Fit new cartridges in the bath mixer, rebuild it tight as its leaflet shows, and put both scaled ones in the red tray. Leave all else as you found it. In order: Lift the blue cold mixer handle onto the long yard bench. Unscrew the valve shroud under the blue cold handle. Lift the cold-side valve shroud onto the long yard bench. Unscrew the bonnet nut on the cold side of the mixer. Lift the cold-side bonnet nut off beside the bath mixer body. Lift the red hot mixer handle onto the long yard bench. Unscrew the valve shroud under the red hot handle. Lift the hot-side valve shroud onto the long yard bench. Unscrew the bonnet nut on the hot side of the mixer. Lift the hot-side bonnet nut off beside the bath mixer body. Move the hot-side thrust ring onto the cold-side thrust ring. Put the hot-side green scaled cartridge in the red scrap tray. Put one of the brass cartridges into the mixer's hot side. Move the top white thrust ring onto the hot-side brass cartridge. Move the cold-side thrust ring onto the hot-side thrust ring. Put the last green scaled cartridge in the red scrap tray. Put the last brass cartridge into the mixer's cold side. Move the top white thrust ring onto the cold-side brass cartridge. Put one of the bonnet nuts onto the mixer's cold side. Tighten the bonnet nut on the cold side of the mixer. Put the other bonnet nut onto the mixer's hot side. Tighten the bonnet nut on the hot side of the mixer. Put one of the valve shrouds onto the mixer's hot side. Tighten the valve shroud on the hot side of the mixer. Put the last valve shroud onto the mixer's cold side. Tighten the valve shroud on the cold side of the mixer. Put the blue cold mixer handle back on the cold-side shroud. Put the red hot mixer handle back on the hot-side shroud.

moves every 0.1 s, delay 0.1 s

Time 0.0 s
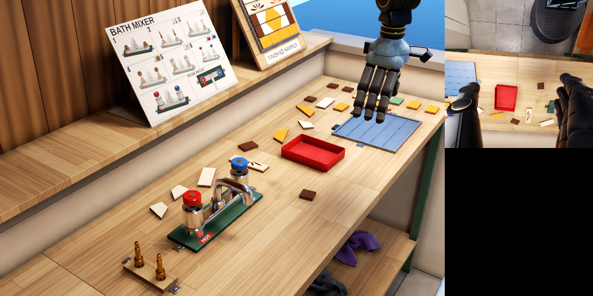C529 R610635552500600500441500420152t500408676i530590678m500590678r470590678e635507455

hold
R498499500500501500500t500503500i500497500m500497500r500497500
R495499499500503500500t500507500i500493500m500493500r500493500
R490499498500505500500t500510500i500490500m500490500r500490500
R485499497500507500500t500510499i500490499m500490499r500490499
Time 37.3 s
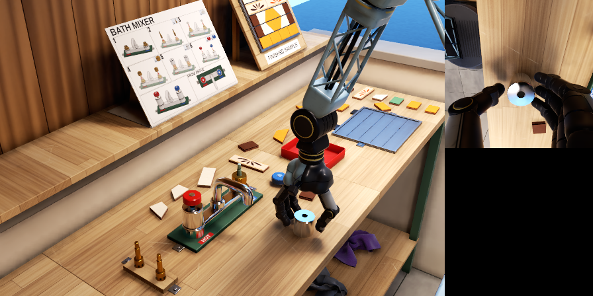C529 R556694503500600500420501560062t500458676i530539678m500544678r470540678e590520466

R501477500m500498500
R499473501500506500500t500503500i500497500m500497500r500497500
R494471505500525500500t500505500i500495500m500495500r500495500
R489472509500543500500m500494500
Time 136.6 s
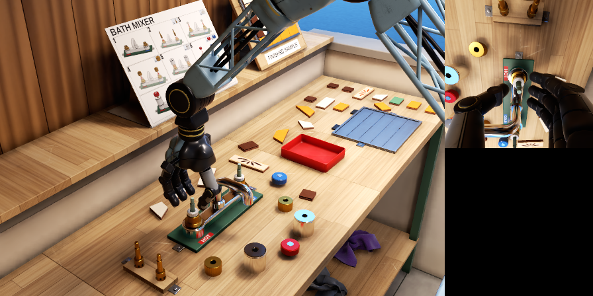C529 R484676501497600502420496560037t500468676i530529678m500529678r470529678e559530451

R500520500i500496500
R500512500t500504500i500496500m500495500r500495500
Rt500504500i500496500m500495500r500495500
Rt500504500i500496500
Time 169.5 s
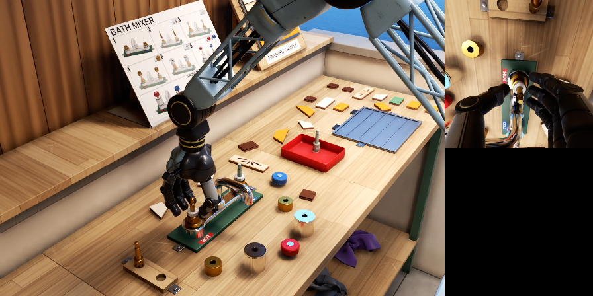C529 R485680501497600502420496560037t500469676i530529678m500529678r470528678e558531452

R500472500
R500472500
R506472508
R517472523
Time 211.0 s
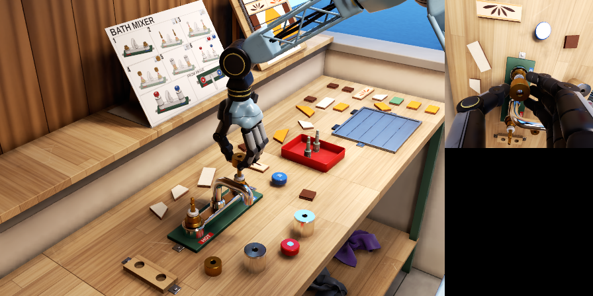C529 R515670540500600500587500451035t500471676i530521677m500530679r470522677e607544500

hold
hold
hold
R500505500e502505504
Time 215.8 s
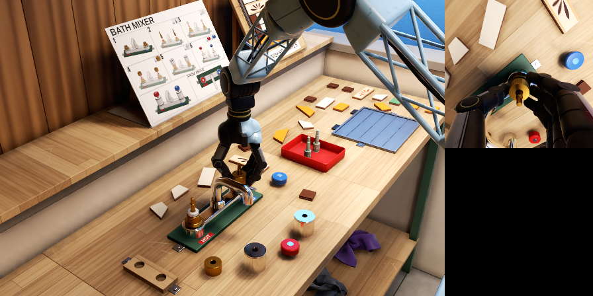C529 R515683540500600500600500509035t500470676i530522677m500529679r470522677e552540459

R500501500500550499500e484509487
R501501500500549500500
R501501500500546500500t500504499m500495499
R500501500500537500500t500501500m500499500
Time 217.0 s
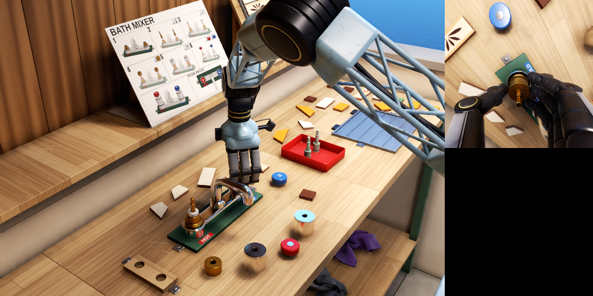C529 R514684540500600500526500403044t500466676i530527677m500534679r470527677e536551445

R500500500500498500500t500499500i500504501m500500499
R500500500500483500500i500502501m500499500r500502501
R501500500500465500500
R501499501500454500500
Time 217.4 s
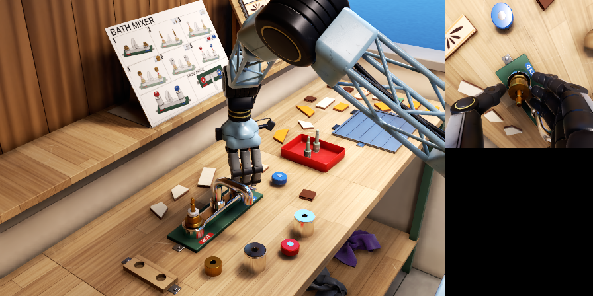C529 R515684540500600500535500406050t500462676i530535678m500536678r470535678e536551446

R500499500500451500500
R500499500501451500500
R500500500501451500500
R500500499500451500500
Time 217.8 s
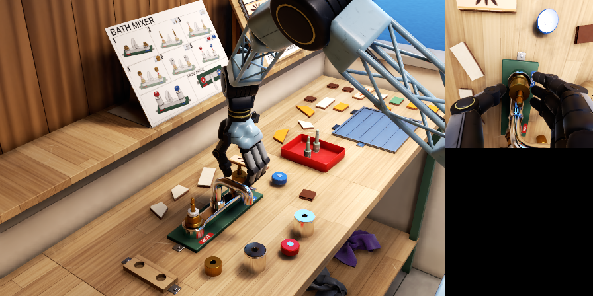C529 R515684540500600500586500449050t500462676i530535678m500536678r470536678e543545451

R500499500500450500500
R500499500500450501500
R500499500500449501500
R500500500500449500500
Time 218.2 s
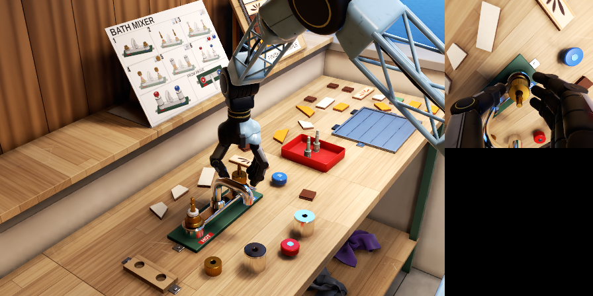C529 R515684540500600500598500519050t500462676i530535678m500536678r470536678e550541457

R500500500500449500500
R500499500500449500500
R501499500500449500500
R500500500500449500500
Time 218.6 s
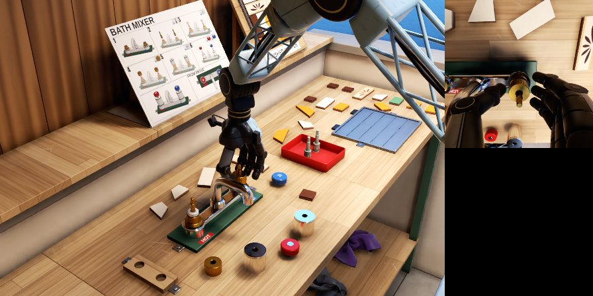C529 R515684540500600500551500586050t500462676i530535678m500536678r470536678e560538465

R500500500500449500500
R500499500500449500500
R500499500500449500500
R500500500500449500500
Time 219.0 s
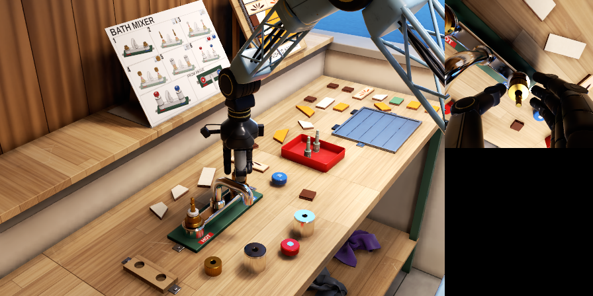C529 R515684540500600500488500599050t500462676i530535678m500536678r470536678e565537470

R501500500500449500500
R501500500499449500500
R500500500499449500500
R500500500500449500500
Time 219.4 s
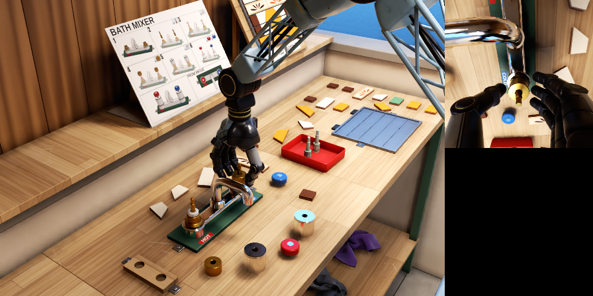C529 R515684540500600500424500565050t500462676i530535678m500536678r470536678e573537477

R500500500500449500500
R500499499500449500500
R500500500500449500500
R500500500500449500500
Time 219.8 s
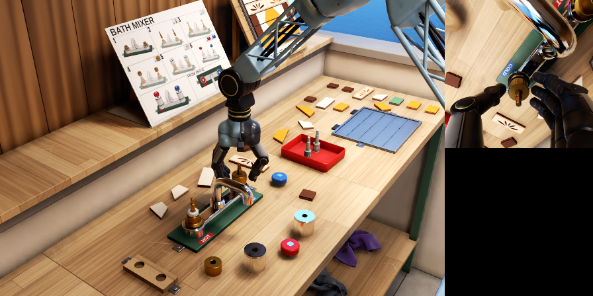C529 R515684540500600500400500496050t500462676i530535678m500536678r470536678e581538483

R500500500500449500500
R500500500500449500500
R500500500500449500500
R500500500500450500500
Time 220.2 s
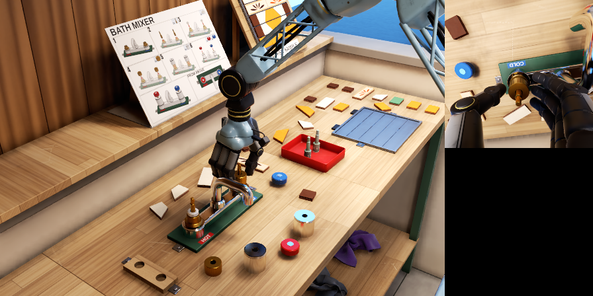C529 R515684540500600500429500429050t500462676i530535678m500536678r470536678e588540490

R500500500500451500500
R501501500500451500500
R500500500500451500500e520512517
R500500500500451500500
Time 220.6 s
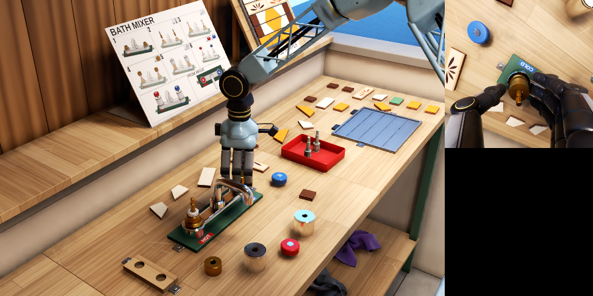C529 R515684540500600500494500400050t500462676i530535678m500536678r470536678e595543496

R500500500500451500500
R500500500500451500500t500503500i500497500m500497500r500497500
R500500499500452500500t500506500i500494500m500494500r500493500
R500500500500453500500t500509500r500494500
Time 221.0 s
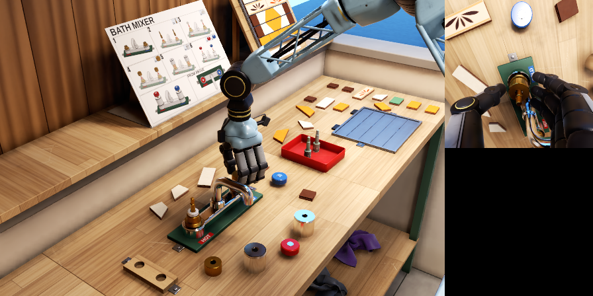C529 R515684540500600500561500421049t500463676i530535678m500535678r470535678e603549502

R500500500500465500500t500505500i500495500m500494500r500494500
R500500500500483500500t500505500i500495500m500494500r500494500
Rt500501500i500499500m500499500r500499500
Rt500510497i500497498m500496498r500497498
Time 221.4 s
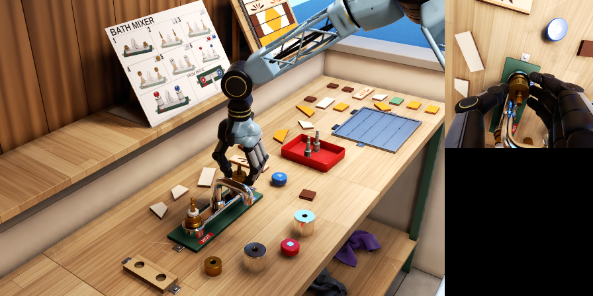C529 R515684540500600500591500459037t500469676i530528678m500529679r470527678e607553506

Rt500517494i500493497m500492497r500494497
R500500500500512500500t500519494i500493498m500490497r500493498
R501500500500531500500i500494499m500489497r500494499
R501500499500544500500m500488497
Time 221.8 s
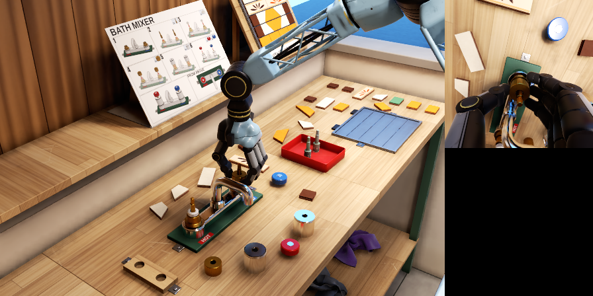C529 R515684540500600500589500454034t500472675i530522676m500530678r470522676e606552506

R502499499500549500500t500514495
R502500499500550500500t500512496i500500501m500488497r500500501
R501500498500550500500t500511497i500502501m500489498r500501501e487488487
R501499498500550500500t500510497r500502501
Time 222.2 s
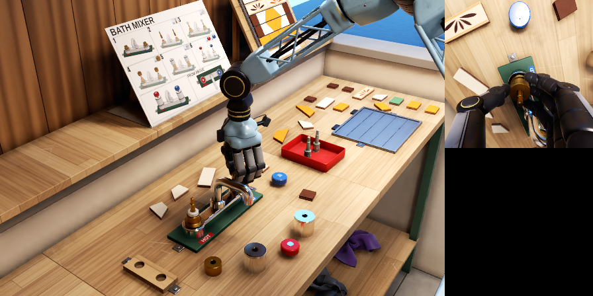C529 R515684541500600500542500409034t500473675i530519676m500530678r470519676e600547500

R500500498500551501500t500509497i500502500m500490498r500502500
R500500498500551500500t500508497i500502500m500491498r500502500
R500500498500550500500t500508498r500502500
R499500499500550500500
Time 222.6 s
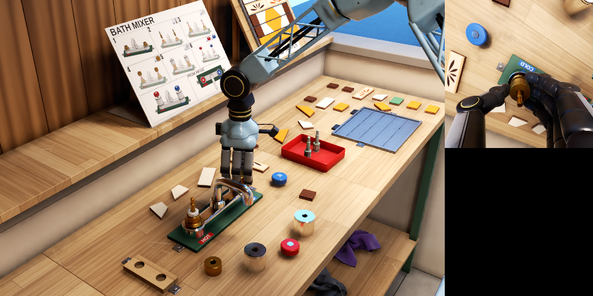C529 R515684540500600500463500407035t500472675i530521676m500530678r470521677e592542493

R499500499500552500500t500509497m500491498r500500499
R499500499500552500500t500510497r500499500
R499500500500552500500t500511497i500499500m500490498
R498500500500552500500t500511497r500499500
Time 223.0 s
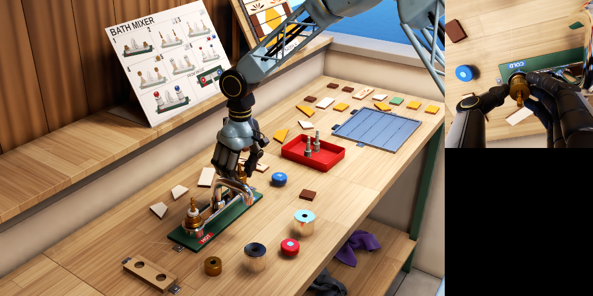C529 R515684540500600500415500447034t500472675i530522676m500530678r470521676e586539488

R498500500500553500500
R498500500500553500500
R498500500500552500500
R498500501500552500500
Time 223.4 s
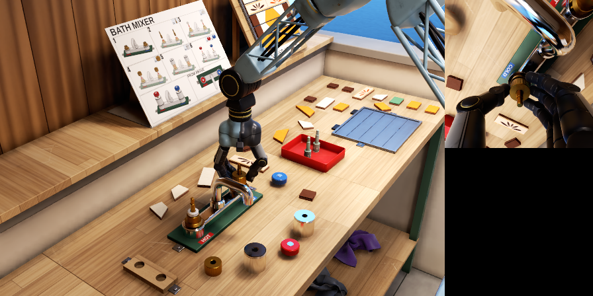C529 R515684540500600499402500519034t500472676i530521676m500530678r470521676e579537481

R498500501501552500500t500510497
R498500501501552500500t500509497m500491498
R499500501500552500500r500501500
R499500502500553500500
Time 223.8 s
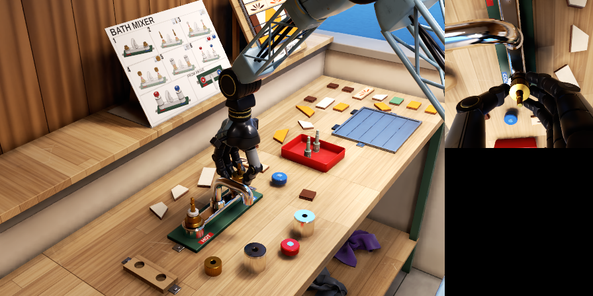C529 R515684540500600500441500581034t500472676i530521676m500530678r470521676e571537475

R499500502500553500500
R499500501500552500500
R500500501500552500500t500511497m500491498r500499500
R500500502500552500500m500490498
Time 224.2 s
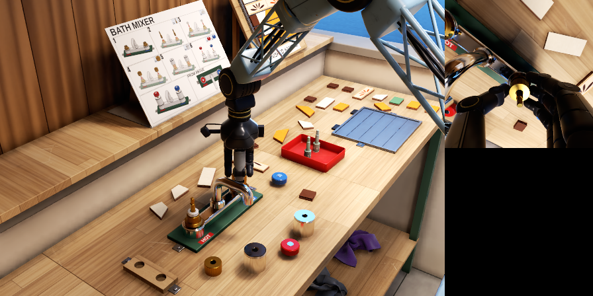C529 R515684540500600499511501599035t500471676i530521676m500529678r470522676e563537468

R500500501500552500500
R501500501500552500500
R501501501500552499500t500510497
R501501501500552499500
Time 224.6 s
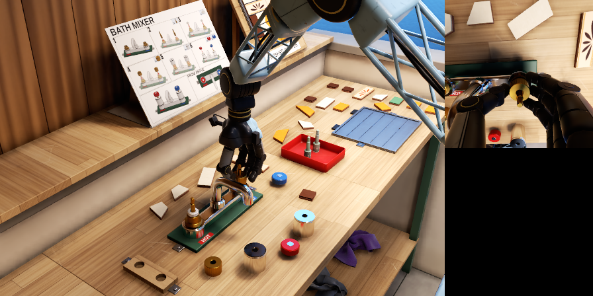C529 R515684540499600500576501565034t500472676i530521676m500530678r470521676e555539462

R501501501500552500500m500491497r500501500
R501501501500551500500t500509497i500501500
R501501500500550500500m500491498
R501501500500549500500
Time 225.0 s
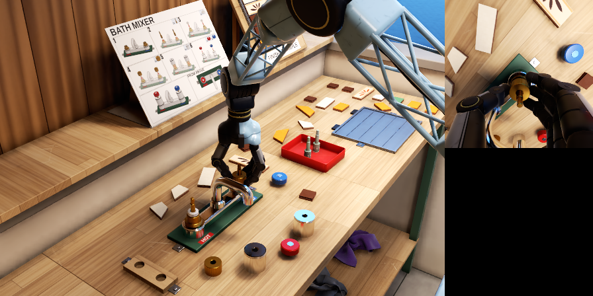C529 R514684540500600500600500496034t500472676i530521676m500530678r470521676e547543455

R501501500500549500500t500510497i500499500m500490498r500499500
R501501500499549500500t500509498m500492498
R501501499499549500500t500503499i500499500m500497499
R501501499500548499500t500499500i500501500m500501500r500501500
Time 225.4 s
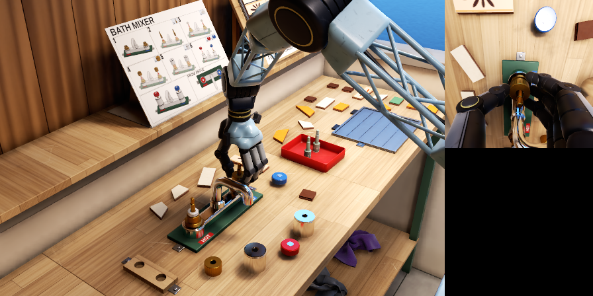C529 R515684541499600500573500431034t500472676i530521676m500530678r470521676e540547449

R501501499500540499500i500502500r500502500
R500501499500523500500t500499500m500501500
Ri500502500m500501500r500502500
Rt500498500i500504500m500503500r500504500
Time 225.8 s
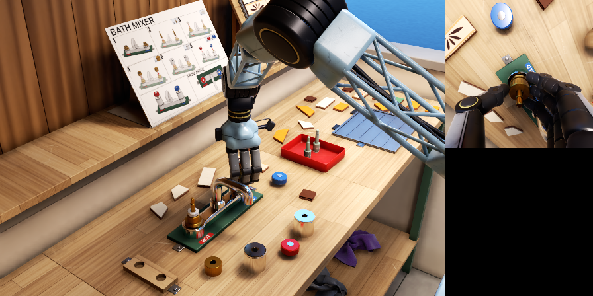C529 R515684540500600500526500403039t500469676i530522676m500531678r470522676e535552445

Rt500494500i500509501m500506500r500509501
Rt500492500i500510501r500510501
Rt500494500i500508501m500503500r500509501
R500500500500498500500t500497500i500505501m500499500
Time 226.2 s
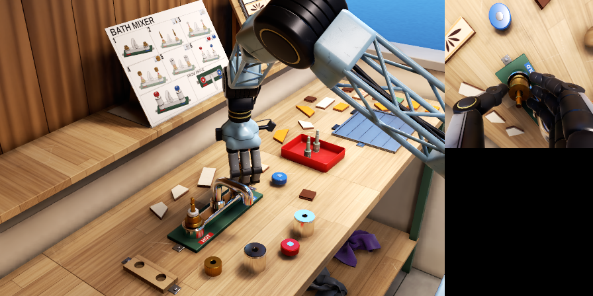C529 R515684540500600500526500403048t500465676i530530677m500536678r470530677e535552445

R500500500500484500500
R500499500500466500500
R501499501500455500500i500501500
R500499500500452500500
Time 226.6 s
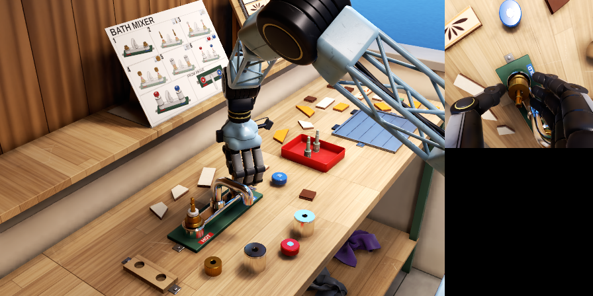C529 R515684540500600500548500412050t500462676i530535678m500536678r470535677e537550447

R500500500500451500500
R500499500500451500500
R501499500500451500500
R500499500500451501500
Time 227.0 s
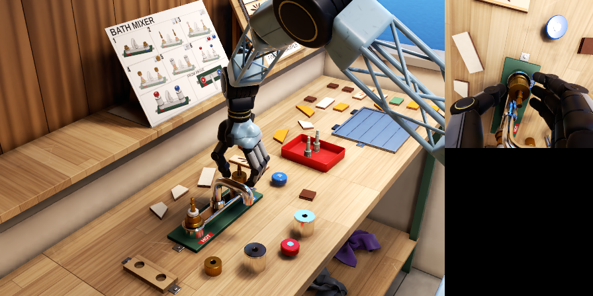C529 R515684540500600500593500464050t500462676i530535678m500536678r470535678e544545453

R500500499500450501500
R500500500500449500500
R500499500500449500500
R500500500500449500500
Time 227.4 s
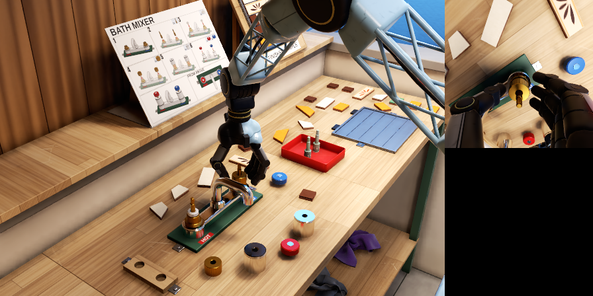C529 R515684540500600500593500535050t500462676i530535678m500536678r470535678e552541459

R501500500500449501500
R500499500500449501500
R500499500500449500500
R500500500500449500500
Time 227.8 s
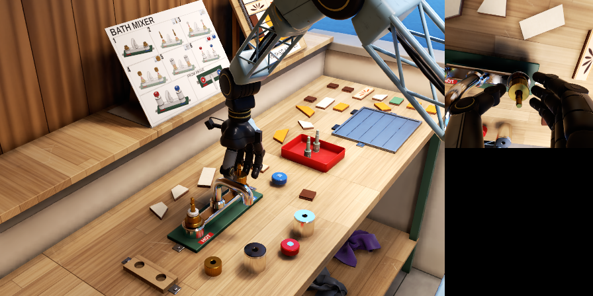C529 R515684540500600500545500590050t500462676i530535678m500536678r470535678e559538465

R500500500500449500500
R501499500500449500500
R500499500500449500500
R500500500500449500500
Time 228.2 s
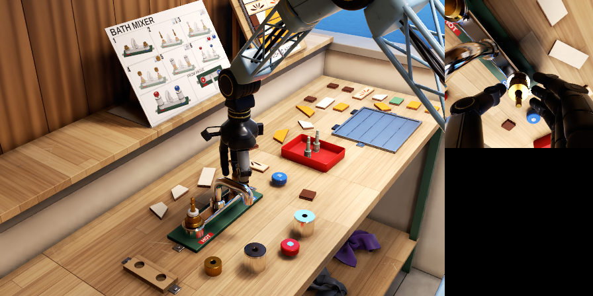C529 R515684540500600500472500596050t500462676i530535678m500536678r470535678e567537471

R500500500500449500500
R501500500500449500500
R501500500500449500500
R500500500500449500500
